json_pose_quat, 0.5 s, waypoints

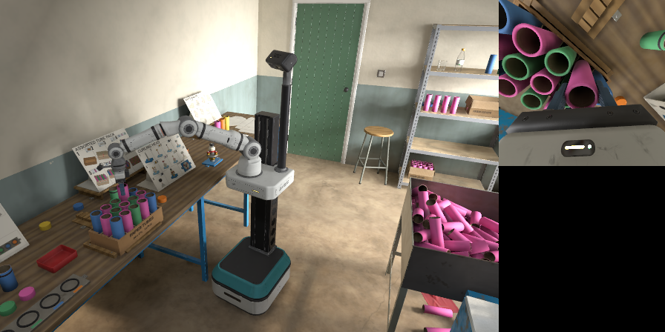R 655 -411 209, 0 0 -100, -60 -80 0, 53. Base. Camera 1540 912 1057, -77 -47 -43, -53 85 1
{"arm": {"position": [0.655, -0.411, 0.209], "rotation": [0.000, -0.949, 0.315, 0.000], "gripper": 0.053}, "base": [0.000, 0.000, 0.000]}

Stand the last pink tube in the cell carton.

{"arm": {"position": [0.654, -0.412, 0.152], "rotation": [0.000, -0.949, 0.316, 0.000], "gripper": 0.051}}
